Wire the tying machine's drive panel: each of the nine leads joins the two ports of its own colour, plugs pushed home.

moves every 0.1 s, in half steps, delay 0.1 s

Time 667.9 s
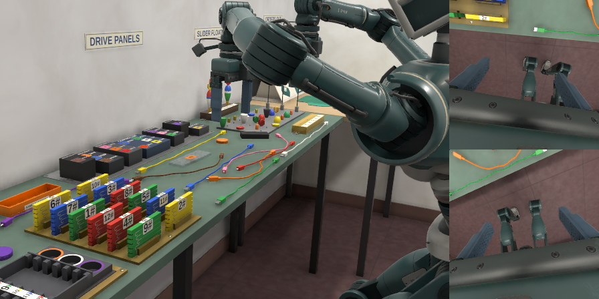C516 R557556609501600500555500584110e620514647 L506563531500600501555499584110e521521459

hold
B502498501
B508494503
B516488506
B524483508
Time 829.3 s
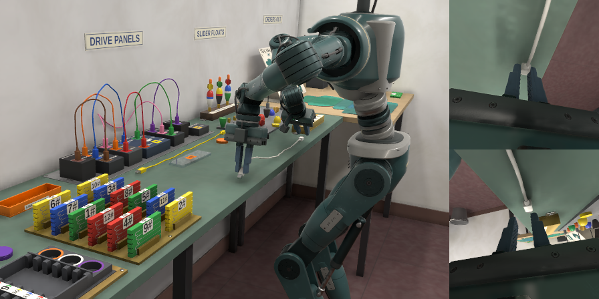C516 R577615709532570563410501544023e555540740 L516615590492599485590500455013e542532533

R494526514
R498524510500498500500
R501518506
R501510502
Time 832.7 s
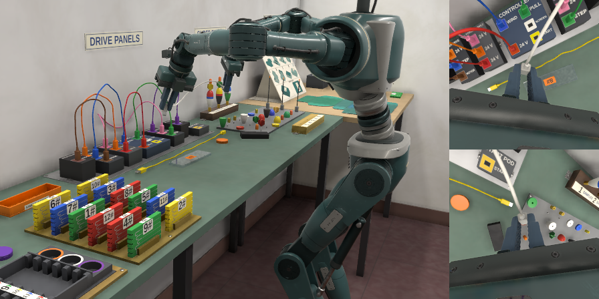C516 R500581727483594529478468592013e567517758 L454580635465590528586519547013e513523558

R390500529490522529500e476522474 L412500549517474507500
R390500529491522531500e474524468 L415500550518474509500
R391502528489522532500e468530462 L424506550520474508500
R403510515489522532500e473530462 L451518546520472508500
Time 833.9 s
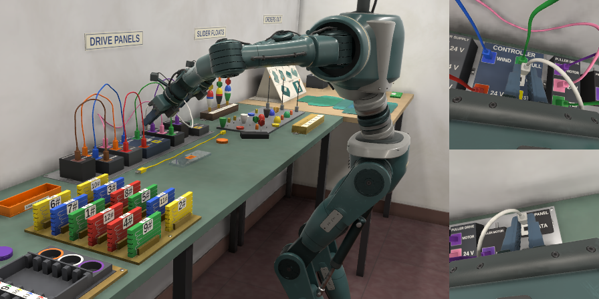C516 R460600723438573529541498591013e556538743 L438599658435570531543500590013e503537577

R504522498 L504518498
hold
hold
hold
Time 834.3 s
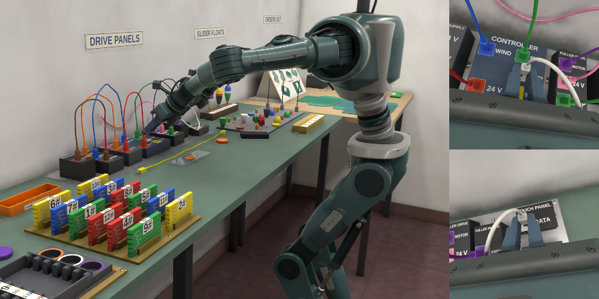C516 R461606723437572529542500591013e556541742 L439604658435569531542499591013e503540577

hold
R499506498 L496504497499498498500
R497512499503500501500 L496510495
R497518499 L497514495
R499518498 L498516496
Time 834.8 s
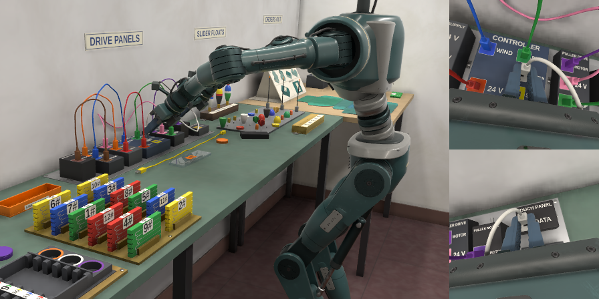C516 R460607723437571530542499591013e556542741 L439605657435570530541499591013e503540577

R500520500 L499518498
R501522502 L500520500499500498500
R499528503499500498500 L500528500498500496500e498504510
R500536500498500496500 L500536500498500496500e496506515
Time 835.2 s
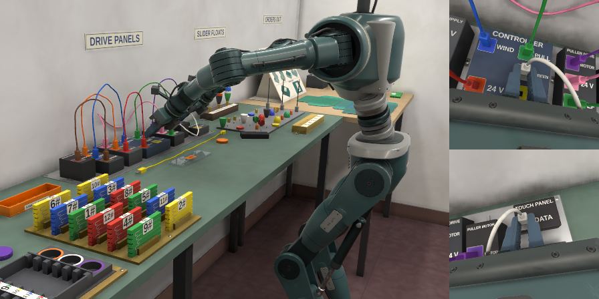C516 R460611723436571530542499591013e556544740 L439608657436570530541499591013e503542578

R500542500497502495500 L500542500497500495500
R500544500 L500544500
R500546500497500493500 L500546500
hold
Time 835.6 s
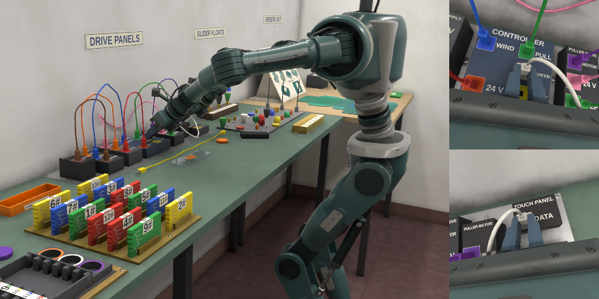C516 R460613723436570531543499590013e556546738 L439609657435569530541499591013e503542579

hold
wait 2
R500542500 L500542500
R500526500497500495500 L500526500497500495500
R500508500499500498500 L500508500499500498500
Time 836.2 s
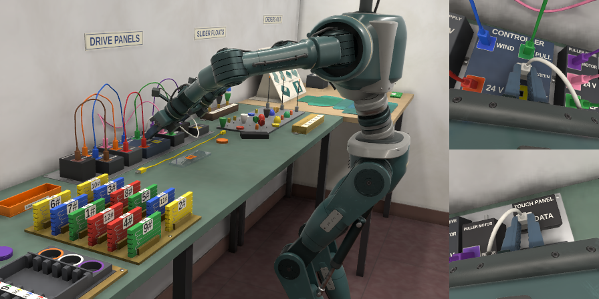C516 R460613723436570531542499591013e556547738 L439609657435569530541499591013e503543579

R500504500 L500504500
hold
hold
R500504500500500500515 L500504500499500498515
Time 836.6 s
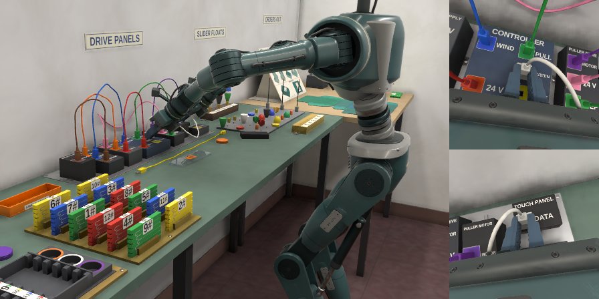C516 R460613723436570531542499591013e556546740 L439609657435570530541499591013e503542578

hold
hold
hold
R505494497 L504496498
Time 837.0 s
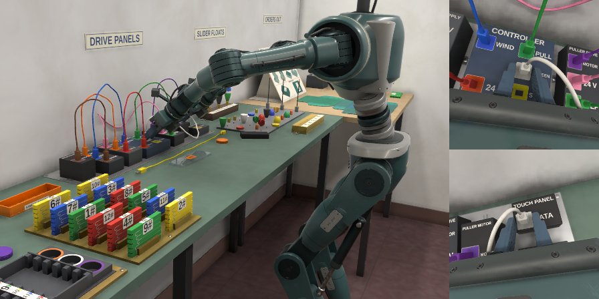C516 R460613723436570531542499591028e556546740 L439610657435570530541499591028e503542578

R513486494e501482511 L511488495
R527468487 L523472489
R545450478 L538456482
R560436471 L550442476
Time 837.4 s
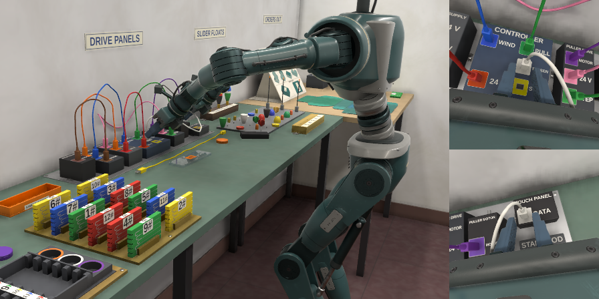C516 R465608720436570531542499591028e557543742 L442606655435570530541499591028e504541576

R566430471e516452539 L558436472e522470449
R568426470e515448531 L557436471498502501500e523466451
R567426468501500497500e515452526 L555444467493506499500
R568432470502498495500 L549458459486512494506
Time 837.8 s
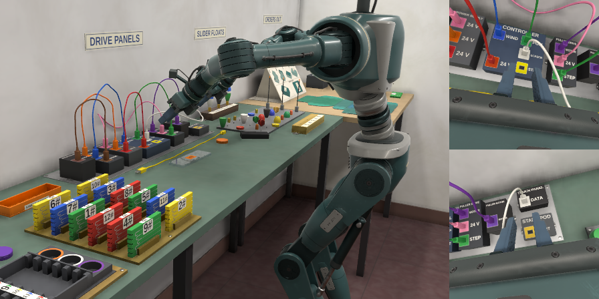C516 R479593714436570531542499591028e560533750 L455592649435570530542500591028e509535565

R567444472504494489500 L540474450478518491500
R562460477508486480506e512456512 L530490446468526489500
R557480484511476468500e510456506 L519500447463530487500
R548498490514472460500 L505506451462532485500
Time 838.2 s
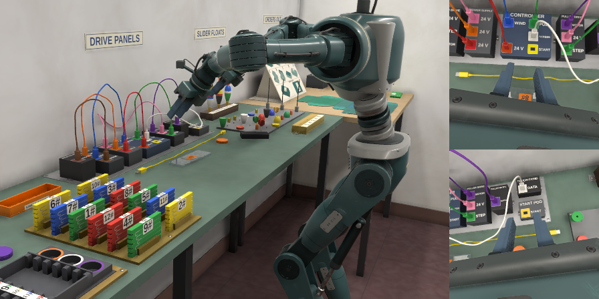C516 R493582708441576529534491593034e563524754 L463587638445580525556513582034e515530555

R537508498515468457500 L492508455462532485500
R522516505516468455500 L483512459459532484500
R510520511516468455500 L480512463460532486500
R503522512516468455500 L479514466460532486500
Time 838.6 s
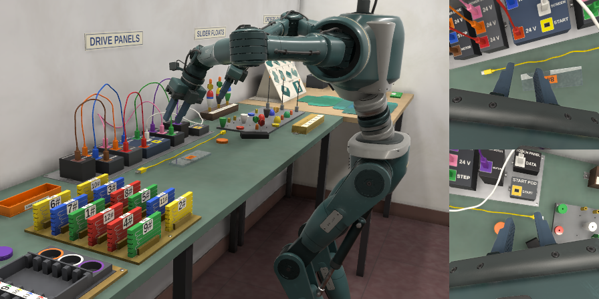C516 R500584708462589527506474596034e564519754 L461589629459590511576527560034e515527555

R502524514516466455500 L478512464460532486500
R502524514515466457500 L478510464460532486500e477484535
R502524514515468457500 L478510464462532485500
R502522514517468456500 L476510465462532485500
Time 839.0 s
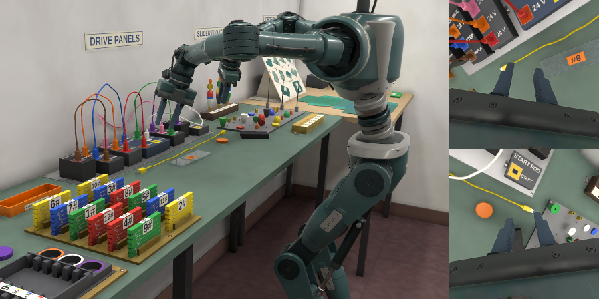C516 R500589711486594531472466590034e559520748 L457592621469595492590531530034e510524561

R502522513517466456500 L478512464460532486500
R500522513517466456500 L478510464461532488500
R501522515517466456500 L478510464461532488500
R502522514515466457500 L477512467463532487500
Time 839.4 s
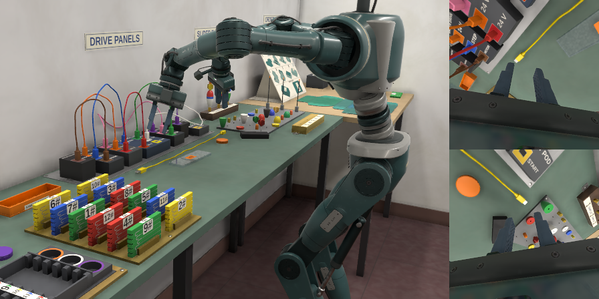C516 R500593715508591541441471575034e554523738 L452594613475592471597526499034e506523569

R501524515515468457500 L480516467463530487500
R501530515516470459500 L482524471465528488500
R501542511515472462500 L484538476468526489500
R501556506511474468500 L490550483473522491500
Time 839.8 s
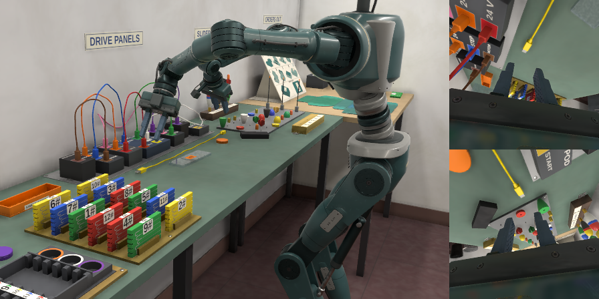C516 R501599718524580555418486556034e549530725 L447599606475585453595512472034e503524576

R500566504509478473500 L496558491479518492500e486524540
R500560504508484480500 L498552496484514494500e489522532
R499542503506490488500 L499536498489510496500
R498522501502494495500 L499520498495504498500
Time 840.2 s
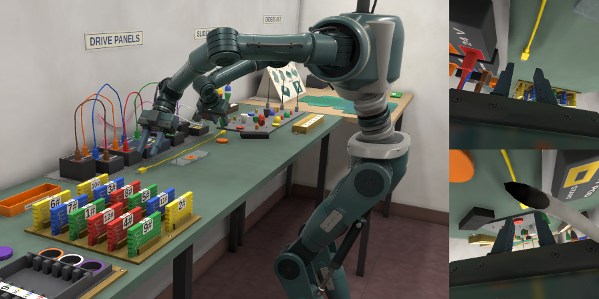C516 R501612719530571564410499543034e548543712 L446610604473578443591502459034e500529584

R500510500 L500508500
hold
hold
L500500500
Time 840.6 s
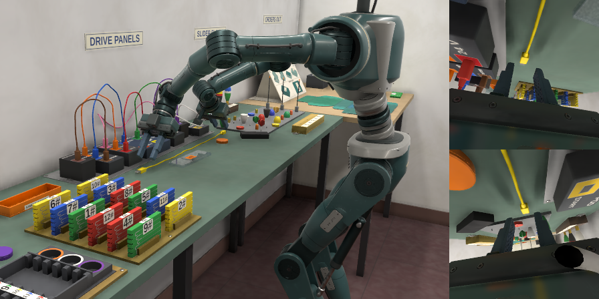C516 R501614719530570565409501542034e549547709 L446612604473577442591501458034e500531586

R500502504500500500489 L498504496500500500489
R503506510 L496510491500502500500
R506514517 L493518486
R507520523 L490524480
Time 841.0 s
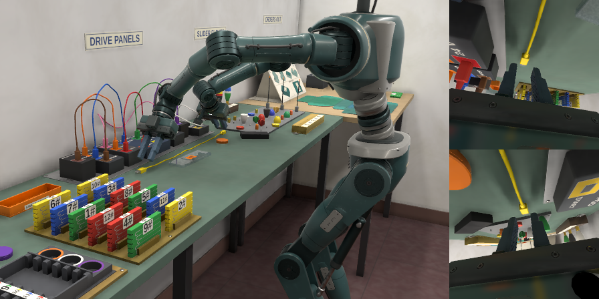C516 R501615720530570565409501542023e549547709 L445613603473577443591501458023e500531585

R507524523 L490528480501502502500
R505524515 L491528486
R503520507 L497522493
R503514505 L498514496
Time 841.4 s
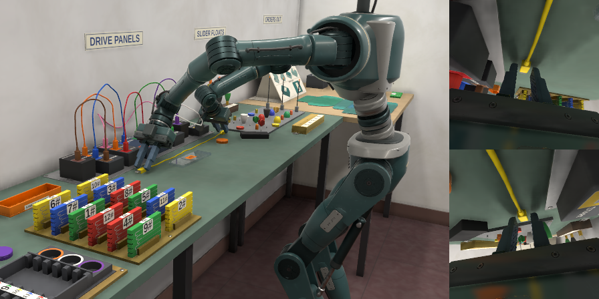C516 R503620724530570565409501542023e550549712 L444619599472577443590501457023e500535585

R502508504 L499506498
hold
hold
R501504502498500501477 L500504500500500500477
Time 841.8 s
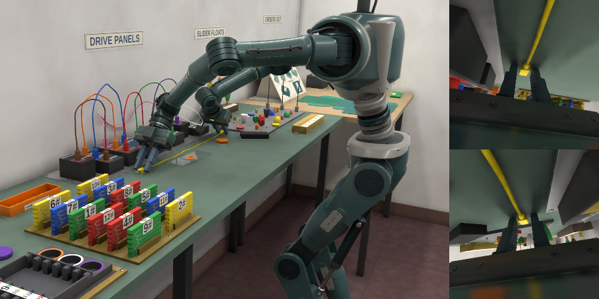C516 R503621725530570565409500542023e550550712 L444620599471577443590502457023e500535585

hold
R499504503500500500500
R498504501 L496504500500500500500
hold
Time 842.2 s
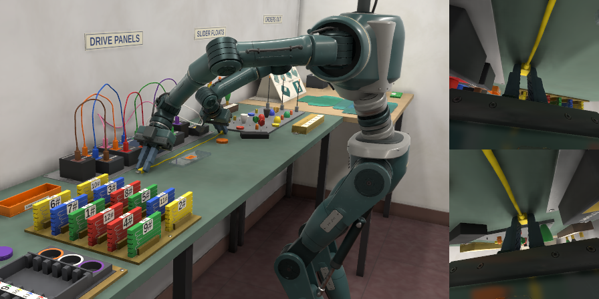C516 R503621725530570565409500542013e550550713 L444620599472577443590501457013e500536585

hold
hold
R499494498499502503500 L499494503503498501500
R497482495498504505500 L501482506505496502500
R494458492496508511500 L504460509511492504500
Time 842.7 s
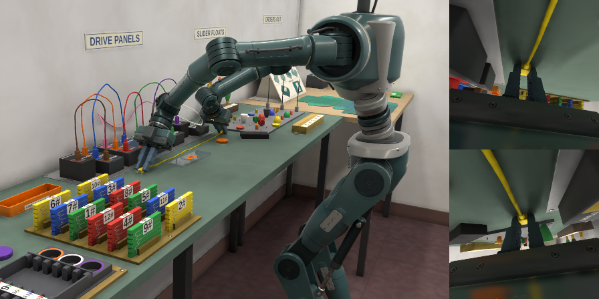C516 R503621725530571564409500542013e550549714 L443619599472577443591502458013e500535585

R493438486493512517500 L507440514516488506500
R488426484490518525500 L508428525524482508500
R484424481488524530500 L509422538529476510500
R481424478486530536500 L510422548537470513500
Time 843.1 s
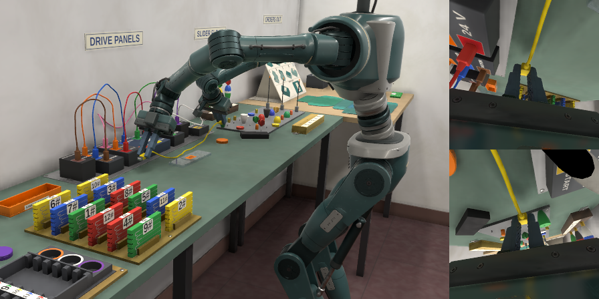C516 R501609722525577558414491550013e549539722 L445608603473583451594511467013e502529579

R476428478484532541500 L511430555543468515500
R474450483483534544500 L509450556545466516500
R476474487484534545500 L505472557545466516500
R478492491484534545500 L504492558545466516500e510500480
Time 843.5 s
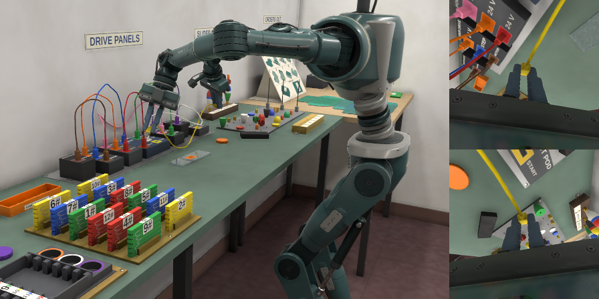C516 R496594717512589544434474570013e551529732 L447593614472592472596527495013e505524572

R477500493481534544500e520492546 L504502556545466516500e507506483
R478504495481534544500 L504504556545466516500e507510483
R478504495484534545500 L504504556545468516500e507514483
R477506493484534545500 L503504556545468516500e510514480
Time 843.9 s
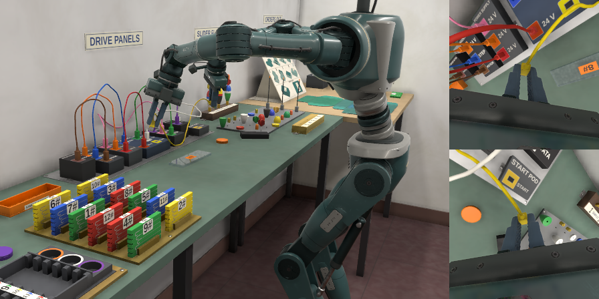C516 R491594716490594532465467587013e555527742 L448592627466594496589534531013e507526568

R477504493483534544500 L504504554547466515500e506516486
R478504495481534544500 L504504556547466515500
R478504495482534546500 L503502556546466518500
R478504495484534545500 L504502556546466518500
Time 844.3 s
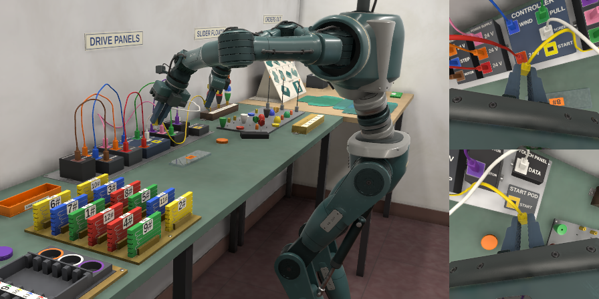C516 R486595714466590526499472596013e559529749 L449592639453587517573527562013e508529565

R478506495483534544500 L504504554545466516500
R479516497484532541500 L500516547543468515500
R480528501485528538500 L496526538539472512500
R484540503489522528500 L493538523529478510500
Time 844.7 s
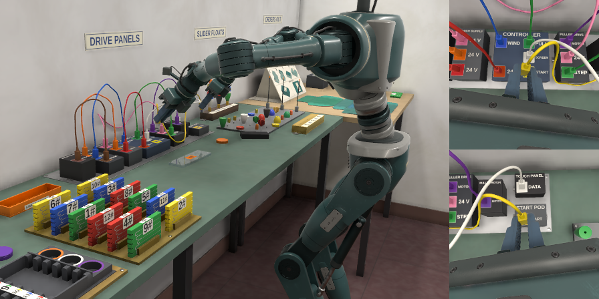C516 R482596713445579527530489595013e562535752 L449594650437572530552511585013e508536566

R490544503493514519500 L494544510519486507500
R495534503498508510500 L495534504511492504500e499520507
R498520501e497510495 L498520501
R500508500e496498495 L498508501
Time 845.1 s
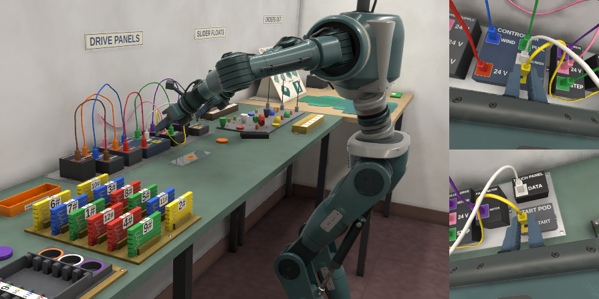C516 R479605714436571530542499591013e562544751 L448602653430564533542499591013e508544568

hold
hold
hold
R500506500 L501504497
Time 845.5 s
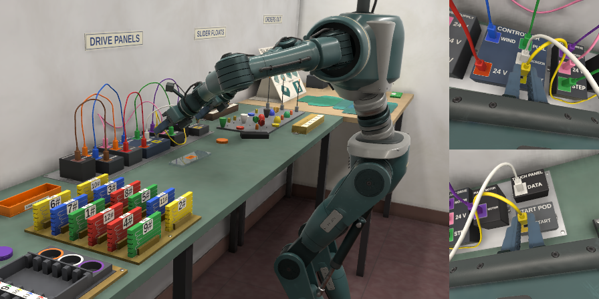C516 R479606714436571530542499591013e562543750 L447603653430563533541499591013e508544569

R500512500 L500510496500502500500
R499518498 L498514496
R499518498 L499516498
R502520499 L500518500499500498500
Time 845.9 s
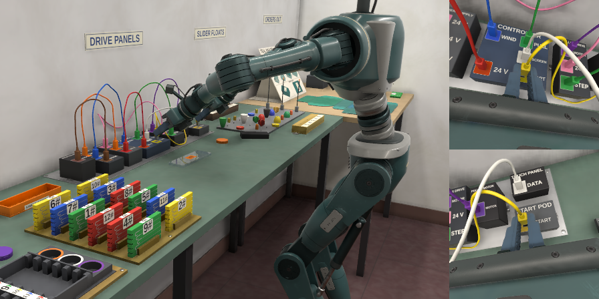C516 R479608714436571530542499591013e562545750 L447605653430563533542499591013e508545568

R502522499 L500522500
R500526500499500498500 L502530499498500496500
R500536500497500495500 L502536499497500495500
R501542502 L500540500
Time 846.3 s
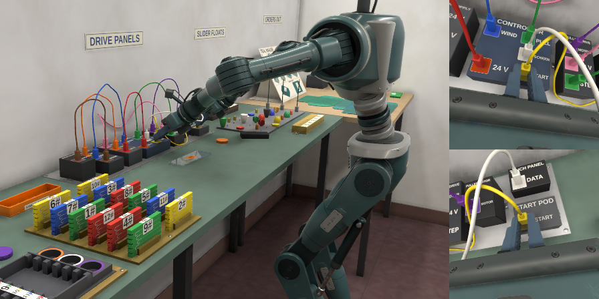C516 R479612714436571530542499591013e562547749 L447608653430564533542499591013e508547569

R501542502497500493500 L502542499497500493500
R501544502 L502544499
hold
hold
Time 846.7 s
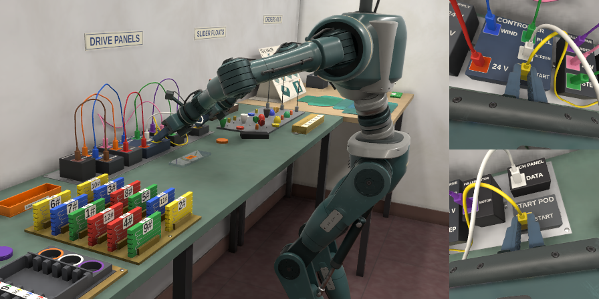C516 R479613714436570530542499591013e562549748 L447609653430563533542499591013e508548570

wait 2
R499542503496500491500 L502542499
R501524502497500495500e501498502 L502524499497500495500
R501508502498500496500e500490504 L502508499498500496500
R501504502499500498500 L502504499
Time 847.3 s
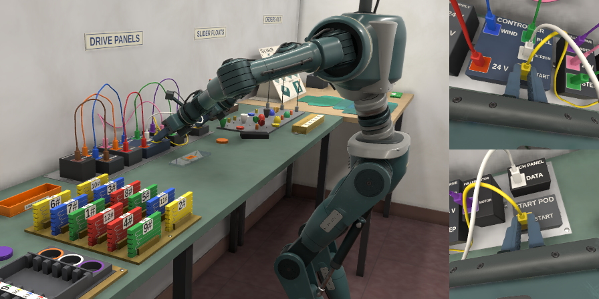C516 R479613714436570530542499591013e562548748 L447609653430563533542499591013e508548570

L502502499499500498500
hold
hold
R501504502499500498515 L502502499499500498515
hold
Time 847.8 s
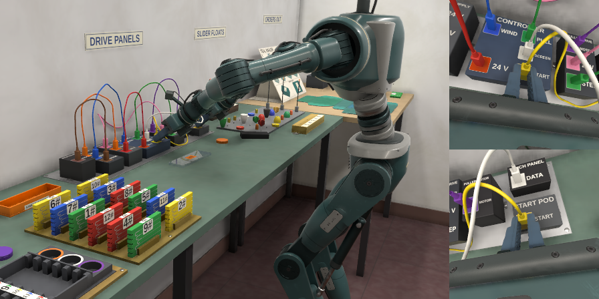C516 R479613714436570530542499591013e562547749 L447609653430563533542499591013e508547569

hold
R500500500 L500500500
R502498499 L502500499
R507492497 L507494497
